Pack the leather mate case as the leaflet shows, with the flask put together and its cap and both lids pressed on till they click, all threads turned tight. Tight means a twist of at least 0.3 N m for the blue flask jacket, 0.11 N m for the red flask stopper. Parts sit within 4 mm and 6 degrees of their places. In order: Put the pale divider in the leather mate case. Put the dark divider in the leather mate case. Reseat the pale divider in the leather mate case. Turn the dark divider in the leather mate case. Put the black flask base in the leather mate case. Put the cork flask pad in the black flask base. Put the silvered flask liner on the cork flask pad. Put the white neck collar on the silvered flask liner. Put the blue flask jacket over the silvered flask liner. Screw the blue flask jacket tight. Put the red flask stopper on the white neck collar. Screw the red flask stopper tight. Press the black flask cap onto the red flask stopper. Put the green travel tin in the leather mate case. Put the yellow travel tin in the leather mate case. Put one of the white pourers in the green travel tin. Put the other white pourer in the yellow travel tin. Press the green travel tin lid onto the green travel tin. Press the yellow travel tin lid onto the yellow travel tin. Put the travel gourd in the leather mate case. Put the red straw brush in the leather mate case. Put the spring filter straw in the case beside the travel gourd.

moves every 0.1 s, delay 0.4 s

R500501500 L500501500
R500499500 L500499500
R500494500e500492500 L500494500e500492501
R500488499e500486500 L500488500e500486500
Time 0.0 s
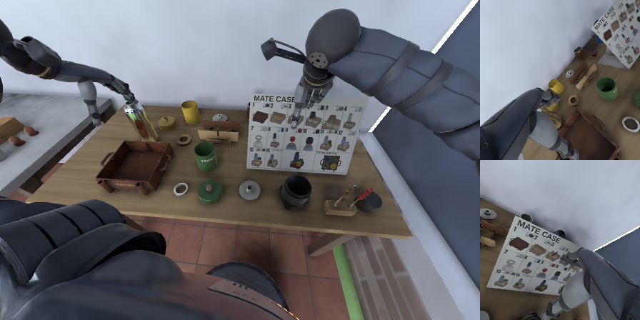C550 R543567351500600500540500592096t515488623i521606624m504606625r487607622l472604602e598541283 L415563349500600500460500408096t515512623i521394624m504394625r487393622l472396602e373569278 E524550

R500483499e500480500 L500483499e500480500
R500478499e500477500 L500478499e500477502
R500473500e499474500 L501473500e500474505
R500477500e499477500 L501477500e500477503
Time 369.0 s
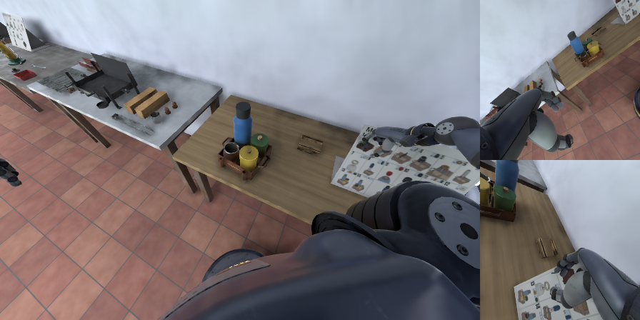C554 R627620349500600500473500596028t515525624i524568626m506568625r490540566l479539560e632557250 L371578285501600500456501410056t515489625i524418625m506418625r490460566l479460559e370548188 E476554

L501501501 B500500430
B500500427
R501500500 B500500427
B500500431
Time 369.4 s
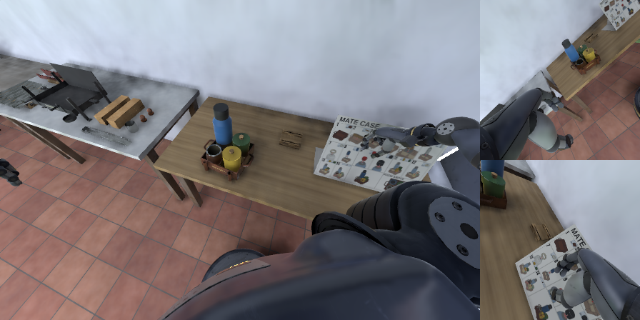C554 R627620348500600500473500596028t515525624i524568626m506568625r490540566l479539560e632557252 L371578285501600500456501410056t515489625i524418625m506418625r490460566l479460559e370548185 E476554

R500501500 B500500438
B500500447
R499501500 L499501499 B500500458
B500500470
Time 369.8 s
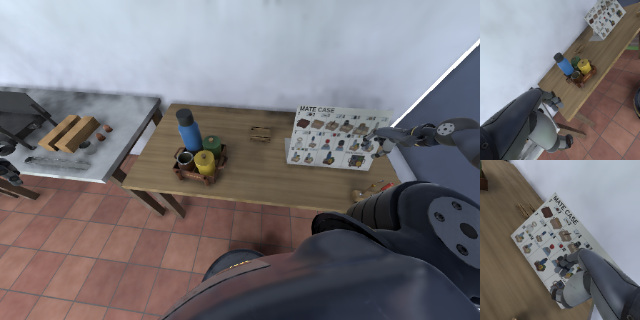C554 R627620348500600500474500596028t515525624i524568626m506568625r490540566l479539560e632557251 L372578286501600500456501410056t515489625i524418625m506418625r490460566l479460559e370548186 E476554

R499501501 L499501499 B500500484
R498501501 L499501498
hold
hold
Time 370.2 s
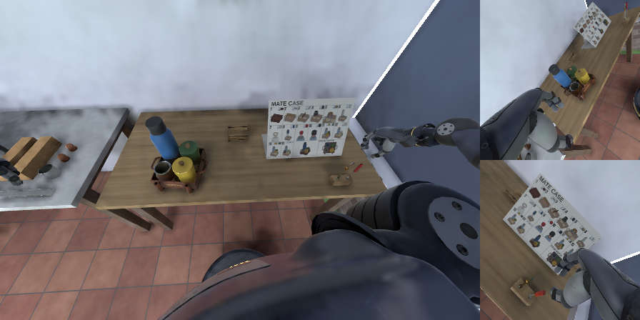C554 R627620348500600500474500596028t515525624i524568626m506568625r490540566l479539560e632557249 L371578285501600500456500410056t515489625i524418625m506418625r490460566l479460559e369548188 E476554

hold
hold
R500511500
R500522500
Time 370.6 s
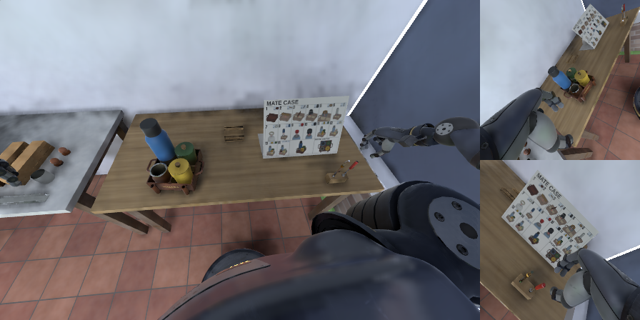C554 R627620349500600500473500596028t515525624i524568626m506568625r490540566l479539560e632557248 L371578285501600500456501410056t515489625i524418625m506418625r490460566l479460559e369548189 E476554

R500531501500499500500
R500537501
R500536501
R500532500
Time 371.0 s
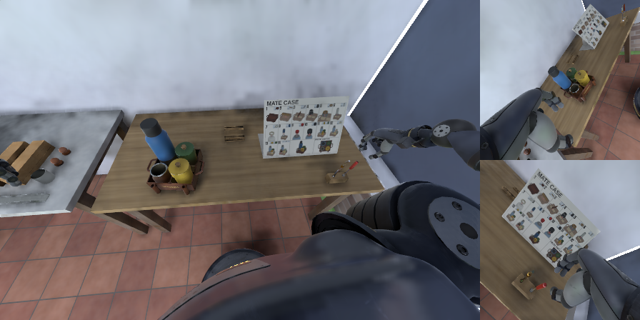C554 R627623349500600500473500596028t515525624i524568626m506568625r490540566l479539560e632557249 L371578285501600500456501410056t515489625i524418625m506418625r490460566l479460559e369548189 E476554

R500524500
R500517500e499508503
R500509500
hold
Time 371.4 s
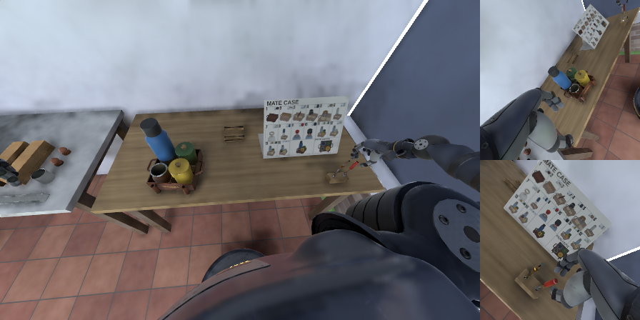C554 R627638349500600500473500596028t515525624i524568626m506568625r490540566l479539560e633560253 L371578285501600500456501410056t515489625i524418625m506418625r490460566l479460559e369548189 E476554

hold
Rt500503501i500495500m500495500
Rt500504501i500494500
Rt500505500i500494500m500495500
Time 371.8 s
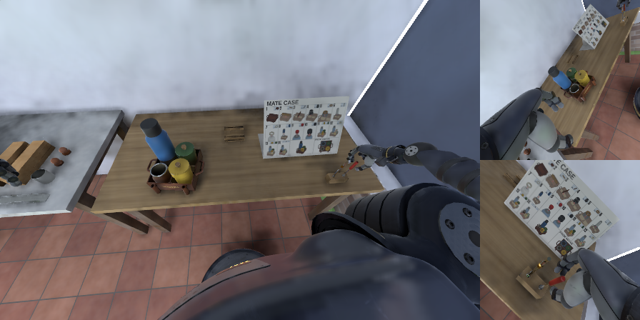C554 R627644349500600500473500596028t515525624i524568626m506568625r490540566l479539560e632563255 L371578285501600500456501410056t515489625i524418625m506418625r490460566l479460559e369548189 E476554

Rt500506500i500494500m500495500
Rt500505500i500494500m500495500
Rt500505500i500494500m500494500
Rt500505500i500494500m500494500
Rt500505500i500493500m500494500
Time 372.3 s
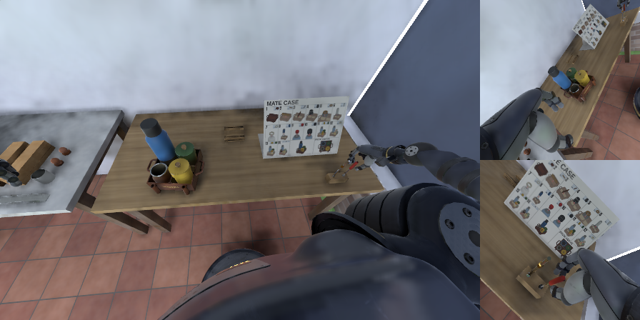C554 R627644349500600500473500596019t515529625i524562626m506563625r490540566l479539560e632563255 L371578285501600500456501410056t515489625i524418625m506418625r490460566l479460559e369548189 E476554

Rt500502499i500498499m500499499
R500502500t500507497i499497498m500498498r500500499l500500499
Rt501512496i498497498m499496497r500500497l500500497
Rt501512496i498495498m499494497l501500497
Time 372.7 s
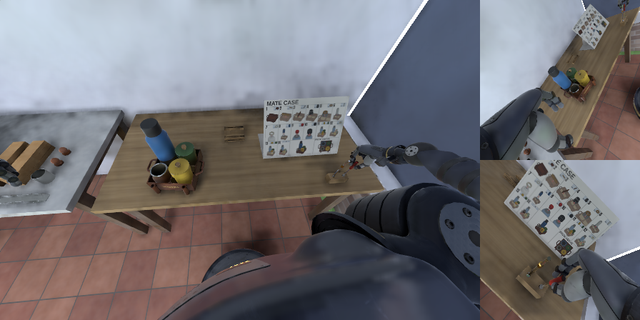C554 R627644349500600500473500596007t515535625i524555626m506557626r490540566l479539560e632563255 L371578285501600500456501410056t515489625i524418625m506418625r490460566l479460559e369548189 E476554

Rr500500497
Ri499494498r500500497l501501498
Rl501500498
Rr500500497l500500498
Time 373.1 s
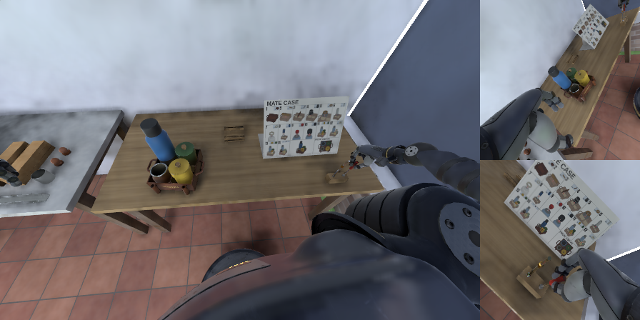C554 R627644349500600500473500596003t515537624i524554625m506556625r490540564l478539558e632563255 L371578285501600500456501410056t515489625i524418625m506418625r490460566l479460559e369548189 E476554

hold
R500499500r500501497l500500498
R500490500
R500480499r500501498l500501498
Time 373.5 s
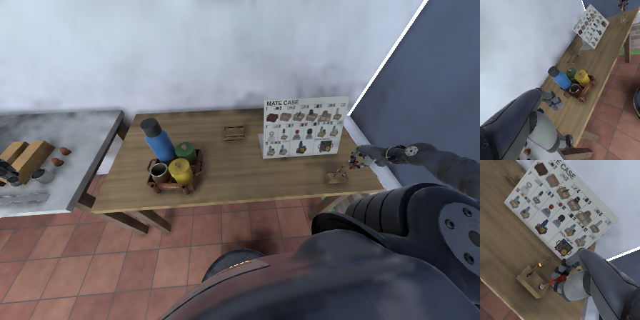C554 R627644349500600500473500596002t515537624i524553625m506556625r490540561l479540555e632563255 L371578285501600500456501410056t515489625i524418625m506418625r490460566l479460559e369548189 E476554

R500474499
R500472500
R500470501t500510497r499501499l500501499
R500468500
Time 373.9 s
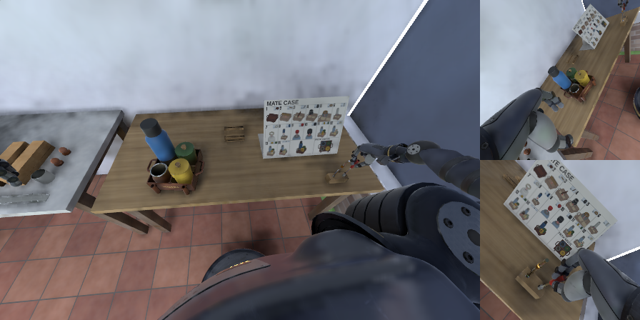C554 R627641349500600500473500596002t515537624i524553625m506556625r490541558l479540553e632562254 L371578285501600500456501410056t515489625i524418625m506418625r490460566l479460559e369548189 E476554

R498460501e500492493
R497451502500499500500e500492495
R494448504500498500500e500494498
R489448507500497500500
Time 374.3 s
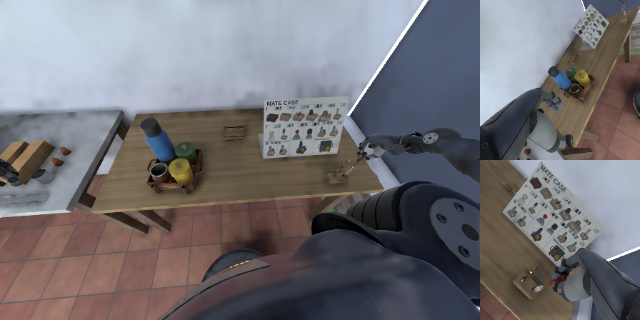C554 R627628349500600500473500596002t515537624i524553625m506556625r490542557l478541551e633558251 L371578285501600500456501410056t515489625i524418625m506418625r490460566l479460559e369548189 E476554

R481453513499496501500
R473461518499494501500
R463478523500491500500
R455495523500489500500
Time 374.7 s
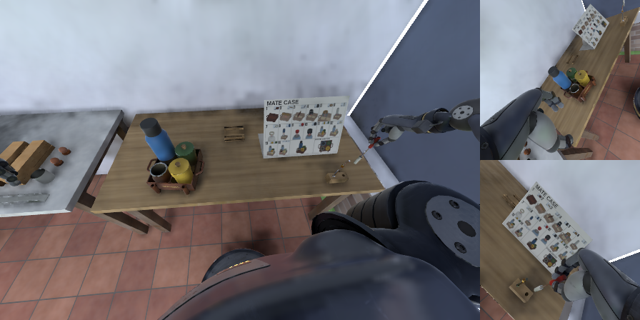C554 R625606350500600500471500596002t515537624i524553625m506556625r490542556l478542551e633555249 L371578285501600500456501410056t515489625i524418625m506418625r490460566l479460559e369549189 E476554

R450505518500487500500
R447509510500487500500
R446510502500486500500e499501522
R446510498500486501500e499502521
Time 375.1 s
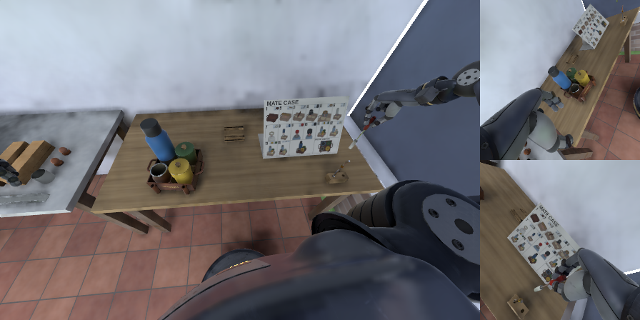C554 R611592358500600500460500592002t515537624i524553625m506556625r490542556l478542551e633552257 L371578285501600500456501410056t515489625i524418625m506418625r490460566l479460559e369548189 E476554

R446510496501486501500e498501522
R446510494500486501500e497500523
R446510493500486501500e494500526
R446511492500486500500e493500528
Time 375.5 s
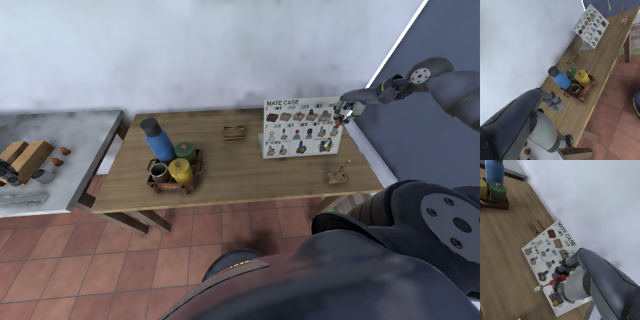C554 R588595362500600499442501582002t515537624i524553625m506556625r490542556l478542551e633551269 L371578285501600500456501410056t515489625i524418625m506418625r490460566l479460559e369548189 E476554

R446510491500486500500
R446510490500486501500
R447510489500486501500
R447510488500486500500
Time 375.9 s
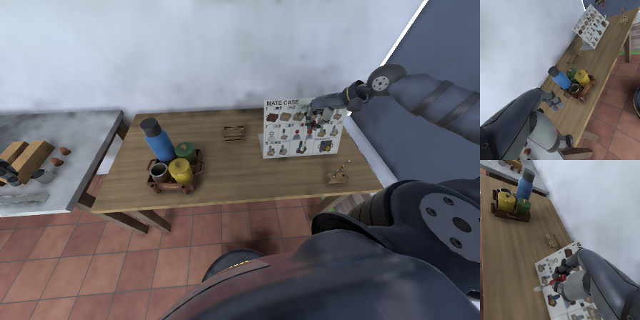C554 R564599359500600499426500568002t515537624i524553625m506556625r490542556l478542551e631551280 L371578285501600500456501410056t515489625i524418625m506418625r490460566l479460559e369548189 E476554

R447510488500486500500
R447510488500486501500
R447510487500486501500e473502538
R448510487501486501500e469500538
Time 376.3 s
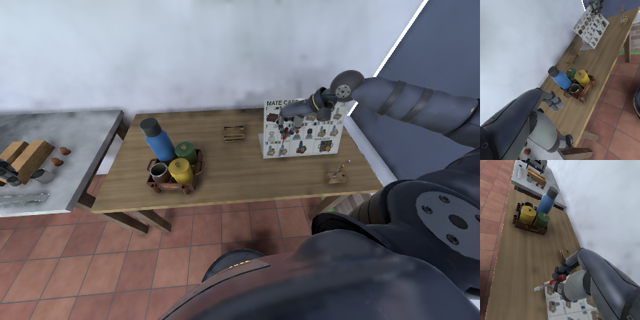C554 R540603355500600499413500550002t515537624i524553625m506556625r490542556l478542551e626551294 L371578285501600500456501410056t515489625i524418625m506418625r490460566l479460559e369548189 E476554

R448510487501487501500
R447510487500487500500
R447510487500486500500
R447510488500486501500
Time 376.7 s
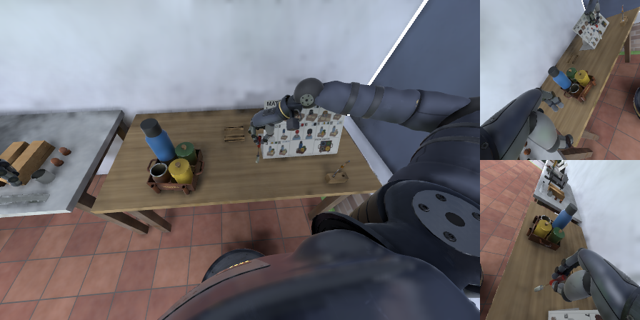C554 R516608349500600499405500530002t515537624i524553625m506556625r490542556l478542551e615554311 L371578285501600500456501410056t515489625i524418625m506418625r490460566l479460559e369549189 E476554

R447510488500486501500e453506527
R448510487500486501500e449503524
R448510487501486501500
R447510487501486501500
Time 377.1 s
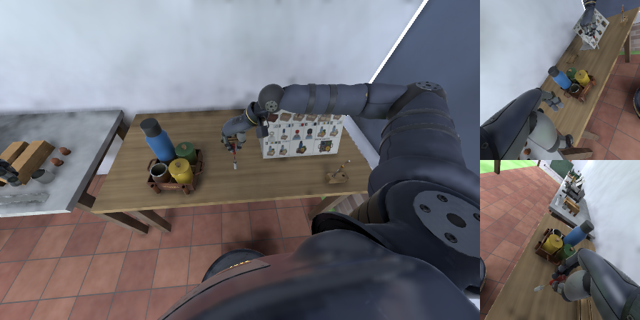C554 R493611344500600499400500510002t515537624i524553625m506556625r490542556l478542551e598555327 L371578285501600500456501410056t515489625i524418625m506418625r490460566l479460559e369548189 E476554

R447510487500487500500
R448510488500487500500
R449512488500486501500e445510502
R453514488500487501500e449510498
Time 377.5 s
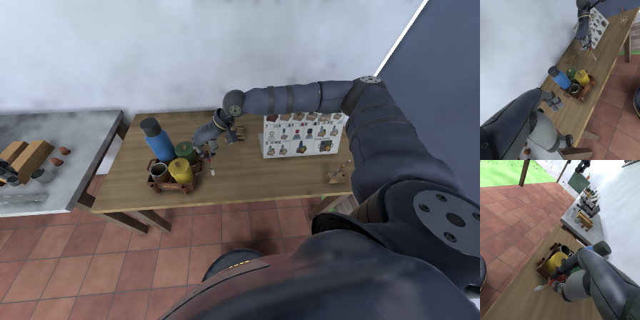C554 R470615338499600499401499488002t515537624i524553625m506556625r490542556l478542551e575558338 L371578285501600500456501410056t515489625i524418625m506418625r490460566l479460559e369548189 E476554

R467518491501492501500
R482519495501496501500
R494512499
hold
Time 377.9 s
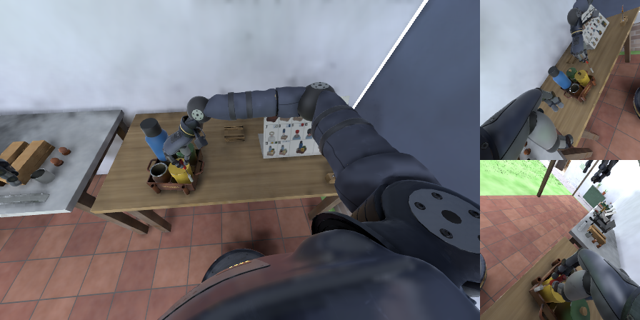C554 R444621332499600498406499465002t515537624i524553625m506556625r490542556l478542551e545565341 L371578285501600500456501410056t515489625i524418625m506418625r490460566l479460559e369548189 E476554

R501501501
hold
R500502500
R500505500500500501500
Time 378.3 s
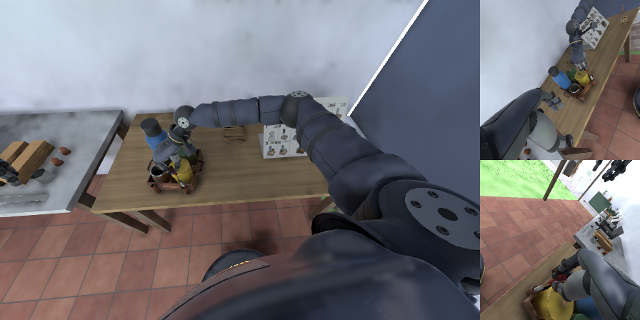C554 R439626331499600499408499462002t515537624i524553625m506556625r490542556l478542551e539568340 L371578285501600500456501410056t515489625i524418625m506418625r490460566l479460559e369548189 E476554

R500508500500499502500
R501510500
R501509500
R500506500
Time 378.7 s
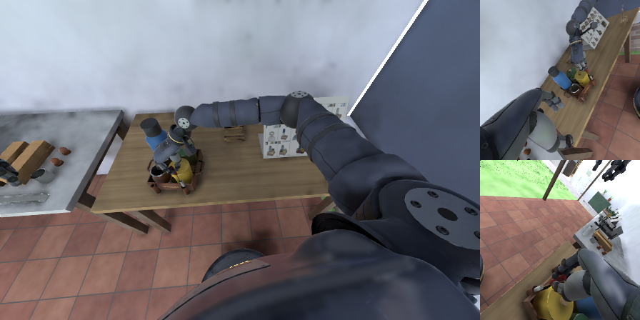C554 R439626331498600499408498462002t515537624i524553625m506556625r490542556l478542551e540568340 L371578285501600500456501410056t515489625i524418625m506418625r490460566l479460559e369548189 E476554

hold
hold
hold
R500510500
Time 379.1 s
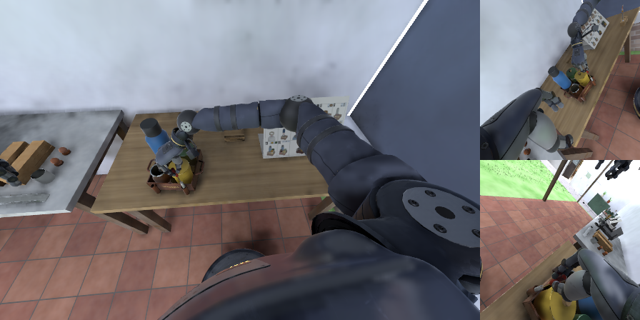C554 R439630331497600499408497461002t515537624i524553625m506556625r490542556l478542551e540571339 L371578285501600500456501410056t515489625i524418625m506418625r490460566l479460559e369548189 E476554

R500519500
R500524500
R500524500e498509497
R501520500e498506498
R500513500
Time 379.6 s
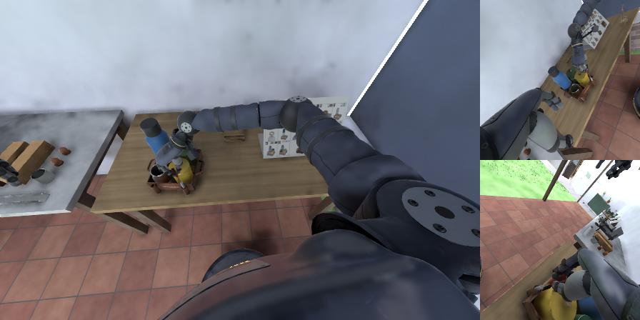C554 R439633331497600499408497461002t515537624i524553625m506556625r490542556l478542551e539573339 L371578285501600500456501410056t515489625i524418625m506418625r490460566l479460559e369548189 E476554

R500507499
hold
hold
hold
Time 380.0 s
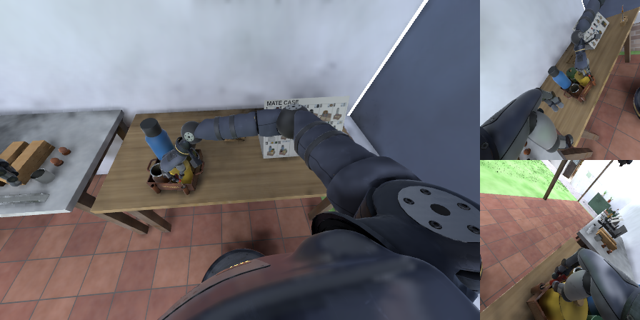C554 R439641331497600499408497461002t515537624i524553625m506556625r490542556l478542551e539576337 L371578285501600500456501410056t515489625i524418625m506418625r490460566l479460559e369548189 E476554

Rt500505499i499497499m500497499
Rt501500500i500499500m500499500
Rt500499500i500502500m500502500
Rt500498500i500503500m500503500
Rt500497500i500505500m500504500
Rt500492500i500511500m500508500r500499502l500499501
Rt500491500i500513500m500509500r501497503l500499504
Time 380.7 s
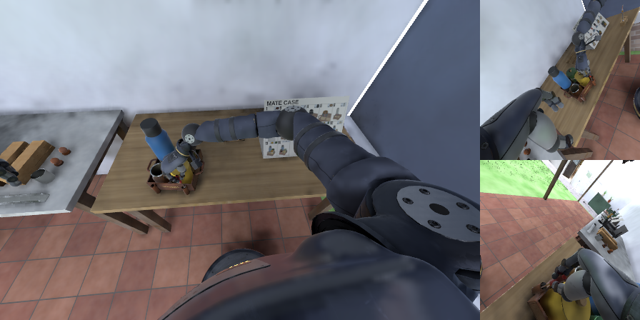C554 R439642331497600499408497461003t515536624i524553626m506556625r490542556l478542551e538577337 L371578285501600500456501410056t515489625i524418625m506418625r490460566l479460559e369548189 E476554

Ri500509500r500499506l500499503
Rr500500504l501499505
Rr500500503
Rr500500502l501499504
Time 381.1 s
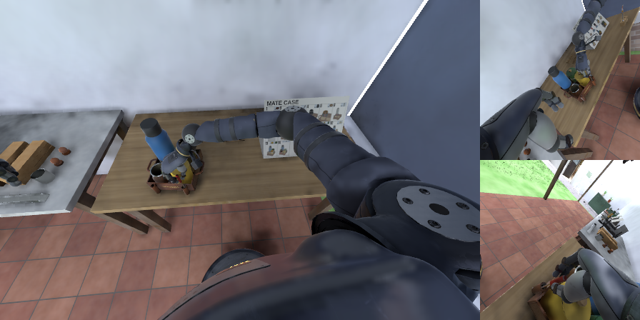C554 R439642331497600499408497461018t515530624i524562625m506563625r490541557l478541552e538577337 L371578285501600500456501410056t515489625i524418625m506418625r490460566l479460559e369548189 E476554

Rr500500502l500500502
Rr500500502
Rr500500502l500500501
hold
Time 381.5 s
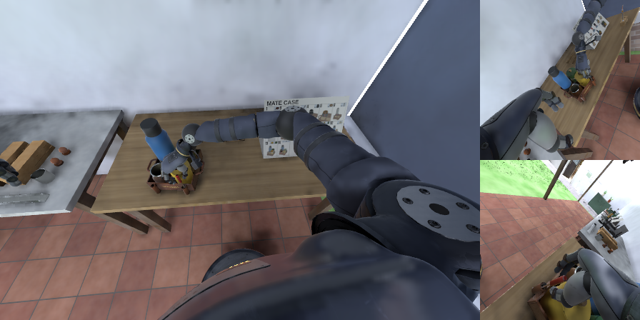C554 R439642331497600499408497461028t515525624i524568625m506568625r490540563l479539558e538577337 L371578285501600500456501410056t515489625i524418625m506418625r490460566l479460559e369548189 E476554

hold
R500488501
R502475501500501500500
R510469501500502500500
R520470501499504500500
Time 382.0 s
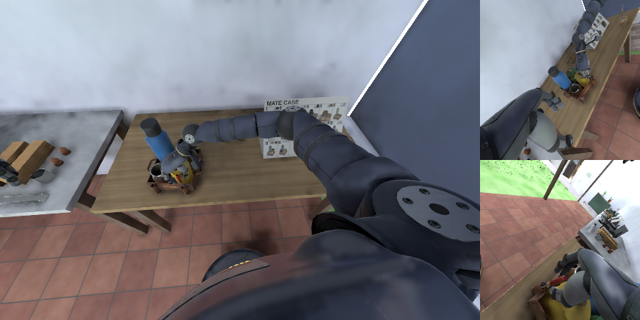C554 R439642331497600499408497461028t515525624i524568625m506568625r490540565l478539560e538577337 L371578285501600500456501410056t515489625i524418625m506418625r490460566l479460559e369548189 E476554

R535480503499508500500e538480507
R548492505500511500500
R554498506499511500500
R554499505499511499500
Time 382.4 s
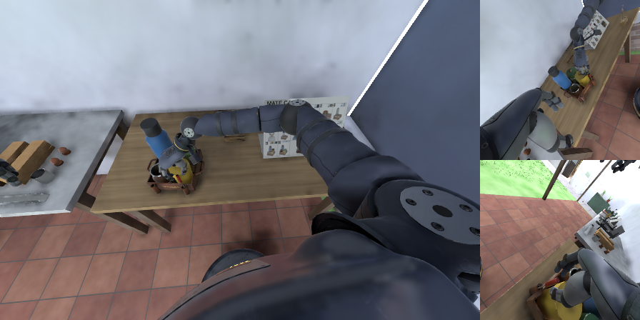C554 R441633331497600499407497463028t515525624i524568625m506568625r490540566l478539560e542572339 L371578285501600500456501410056t515489625i524418625m506418625r490460566l479460559e370548189 E476554

R553501504499512499500
R553501505500512499500
R553501505500511499500e552490481
R553500505499511499500e550489477
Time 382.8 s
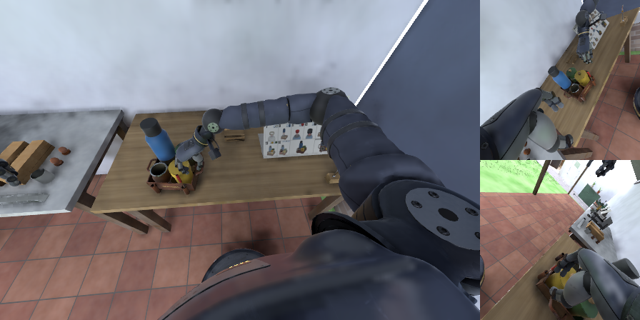C554 R460627333496600499403496476028t515525624i524568625m506568625r490540566l478539560e562566340 L371578285501600500456501410056t515489625i524418625m506418625r490460566l479460559e369548189 E476554

R553500505499512499500e548490473
R553501505499512499500
R553501505500511499500
R553500505500511500500
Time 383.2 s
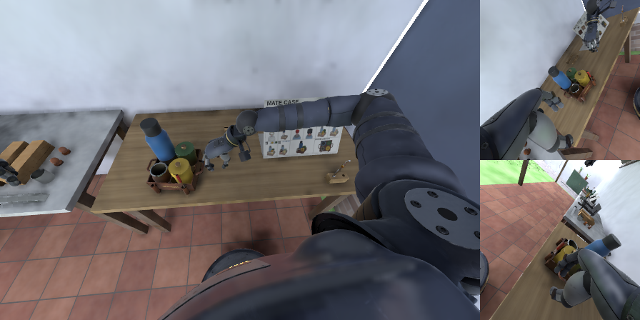C554 R486627335497600500400497496028t515525624i524568625m506568625r490540566l478539560e592562331 L371578285501600500456501410056t515489625i524418625m506418625r490460566l479460559e369548189 E476554

R553500505499512500500
R553500505499512499500
R552501505500511499500
R552501505500511499500
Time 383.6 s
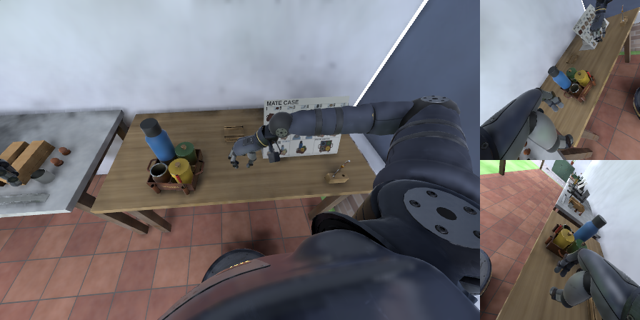C554 R507627337498600500401498512028t515525624i524568625m506568625r490540566l478539560e607559320 L371578285501600500456501410056t515489625i524418625m506418625r490460566l479460559e369548189 E476554

R553500506500512499500
R553500506500512499500
R553501505500511499500e514491460
R553501505500511500500e511493460
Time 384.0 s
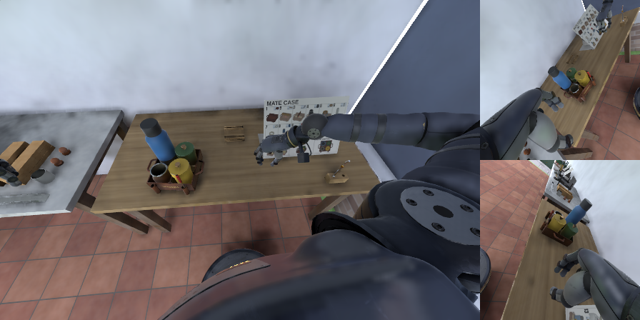C554 R533626340498600500405498532028t515525624i524568625m506568625r490540566l478539560e625553296 L371578285501600500456501410056t515489625i524418625m506418625r490460566l479460559e369548189 E476554

R553500506500512500500e507494465
R553501506499512499500e506496467
R553501505499512499500
R553500505500511499500
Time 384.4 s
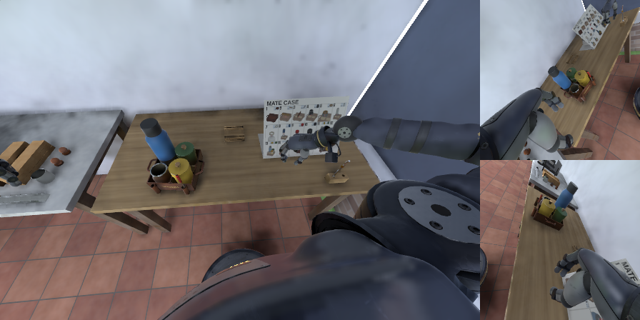C554 R557626342499600500412499548028t515525624i524568625m506568625r490540566l478539560e631548278 L371578285501600500456501410056t515489625i524418625m506418625r490460566l479460559e369548189 E476554

R553500505500511499500
R553501506500512500500
R553501506500512500500
R551501505500511499500
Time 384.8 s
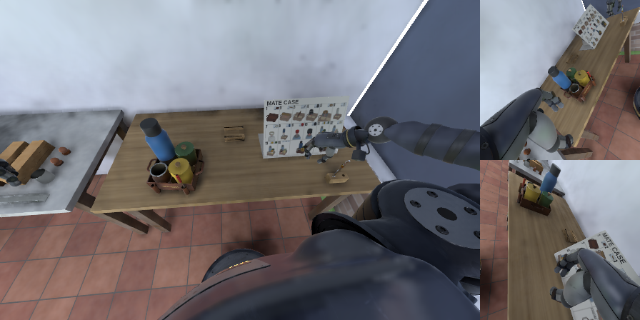C554 R577625344499600500421499562028t515525624i524568625m506568625r490540566l478539560e633547268 L371578285501600500456501410056t515489625i524418625m506418625r490460566l479460559e369548189 E476554

R541501504500509499500
R529501503500506499500
R515500502500503499500
hold
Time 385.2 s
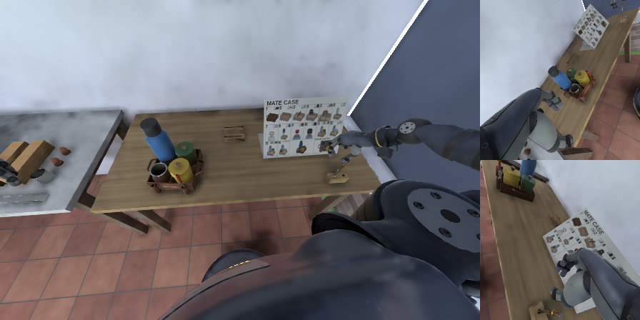C554 R604625347499600500435499576028t515525624i524568625m506568625r490540566l478539560e633547258 L371578285501600500456501410056t515489625i524418625m506418625r490460566l479460559e369548189 E476554

R500501500
hold
R500503500
R500510500
